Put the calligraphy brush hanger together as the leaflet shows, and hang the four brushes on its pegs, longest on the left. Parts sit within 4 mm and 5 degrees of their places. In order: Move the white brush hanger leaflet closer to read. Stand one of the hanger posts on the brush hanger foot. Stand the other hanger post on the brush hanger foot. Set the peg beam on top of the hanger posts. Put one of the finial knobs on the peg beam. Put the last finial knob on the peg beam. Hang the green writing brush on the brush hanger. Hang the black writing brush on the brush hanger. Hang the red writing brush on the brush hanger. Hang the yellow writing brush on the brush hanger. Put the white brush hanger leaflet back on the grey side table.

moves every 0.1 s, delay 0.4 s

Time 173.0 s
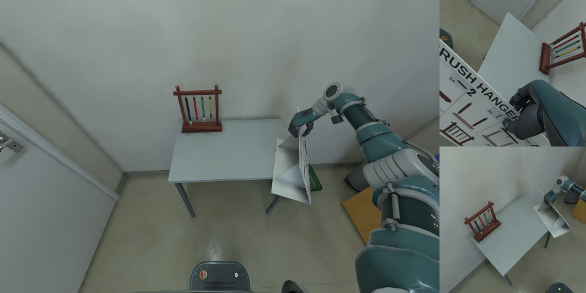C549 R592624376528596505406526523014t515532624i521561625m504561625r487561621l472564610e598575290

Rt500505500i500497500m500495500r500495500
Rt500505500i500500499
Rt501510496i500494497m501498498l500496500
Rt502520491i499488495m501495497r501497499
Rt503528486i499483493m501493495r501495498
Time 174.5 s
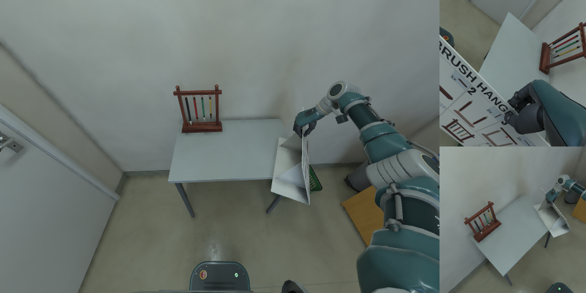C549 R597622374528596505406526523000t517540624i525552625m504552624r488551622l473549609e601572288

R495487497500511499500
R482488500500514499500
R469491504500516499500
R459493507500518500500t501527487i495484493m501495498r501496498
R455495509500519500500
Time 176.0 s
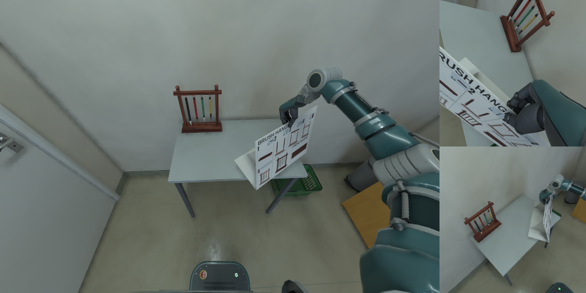C549 R569609378523596484444527579000t517539624i524552625m505551625r488550621l473549609e598570291

R466501504500516500500e481498515
R474507502500513500500
R483512500501510500500
R491514499
R497512499500502500500
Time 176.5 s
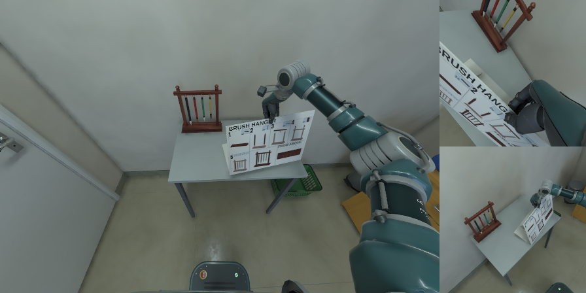C549 R549607381517596477474527593000t516540624i521553626m505551625r488550620l473549609e589570300

R499506498i499483492r500499500
R499501498
hold
Ri503486494r501498499
R498499499
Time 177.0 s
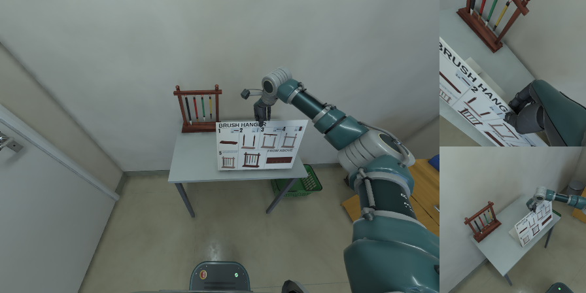C549 R543613381513596475486527595000t516540624i521553626m505552625r488550620l473549609e586572301

R498503499500497501500
R497507500500494502500t502526487i502484493
R498509503500493502500
R497510508500495501500i501482492r499500500
R497509512500497501500
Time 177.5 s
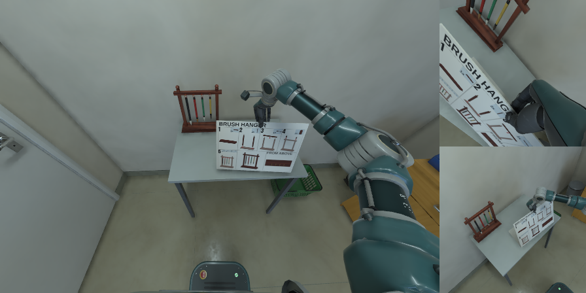C549 R542614381513596475485527595000t516541624i518554626m505552625r488549620l473549609e586572301

R497507513
R498506514500499500500t501525488r501498499
R498507514
R498507514
R498508514
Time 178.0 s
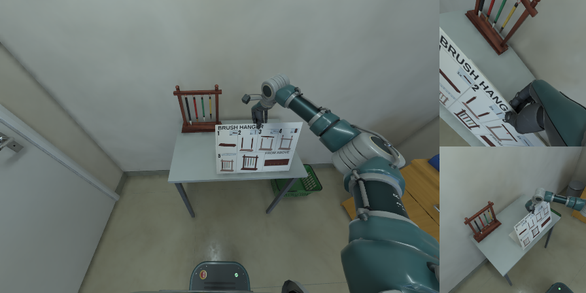C549 R542619386512596476476527593000t517541624i521554626m505552625r487550621l473549609e583574303

R498508514
R498507513
R499504507
hold
hold
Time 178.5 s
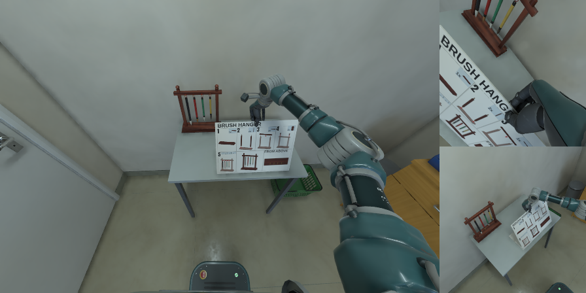C549 R541622394513596476475527593000t517541624i521554626m505552625r488550621l473549609e574574307

Rt499525488r500496498l501499499
R499500498t499519492i499487495m500496498r500497499l501499500
Rt500507498i499495499m500499500r500499500
Rt500499500i500501500m500501500r501501500l500501500
Rt500499500m500501500r500501500l499502500
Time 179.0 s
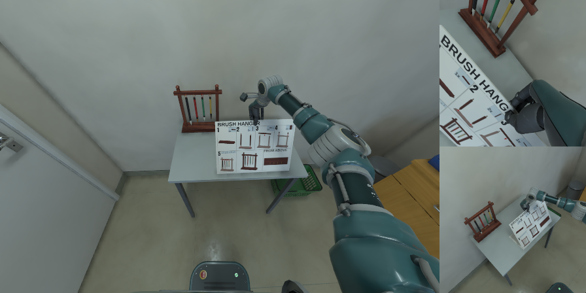C549 R541624397513596476475527593000t517541624i521554626m505552625r488551621l473549609e572574309

Rt500498499i500502499m500502499r500502500l500501499
Rt500498500i500502500m500502500r500503500l500503500
R499499499t500494500i500506500m500506500r500508500l500507500
Rt499489500i500511499m500511500r500512500l500517501
Rt499484500i500514499m500514499r500516500l499518501
Rt499488500m500512500r500513500
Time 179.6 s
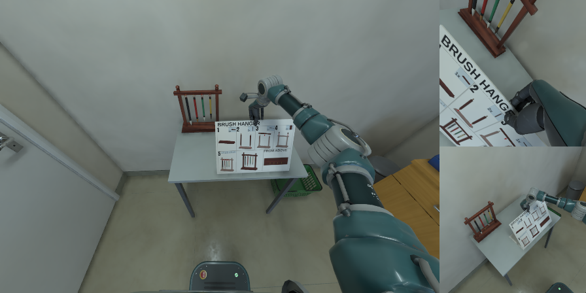C549 R541624397513596476475527593002t517539624i521556626m505554625r488553621l473550609e572574308

Rl500509500
Rt499498500
Rl500504499
hold
R499498498
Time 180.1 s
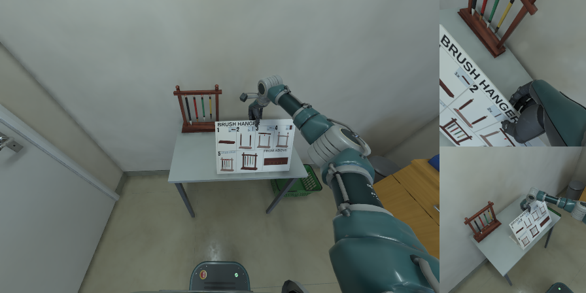C549 R541624397513596476475527593032t516523624i521571625m505570625r488571621l472570610e572574309

R499493498
R499487498
R499484499
R499482499
R498477498
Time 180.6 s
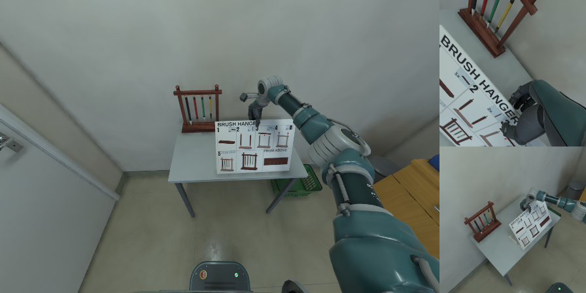C549 R541624397513596476475527593035t515522624i521572625m504571625r488572621l472575609e572574309

R498469498e499484502
R499460499e497478504
R499456499e495477504
R498459498e495479503
R498466498
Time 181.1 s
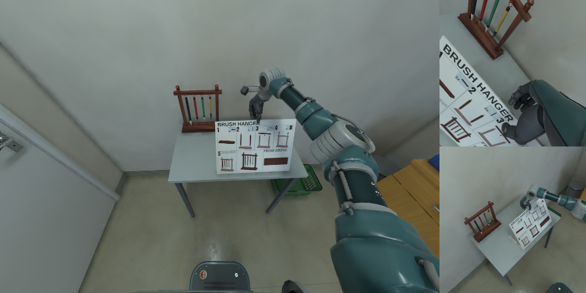C549 R541614397513596476475527593035t515522624i521572625m505571625r488572621l472575609e572569309

R499480498
hold
R499500499500500500500
hold
hold
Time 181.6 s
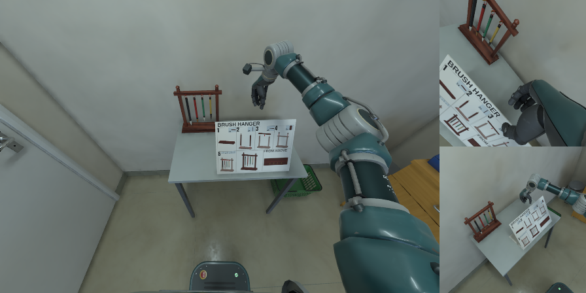C549 R541595397513596476475526593035t515522624i521572625m505571625r488572621l472575609e571560311

hold
hold
hold
hold
R499499498
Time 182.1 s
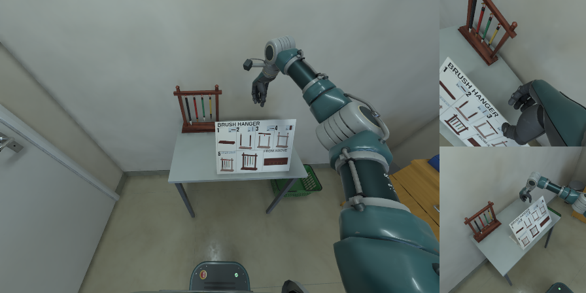C549 R541594397513596476475526593035t515522624i521572625m505571625r488572621l472575609e571560311

hold
hold
hold
hold
hold
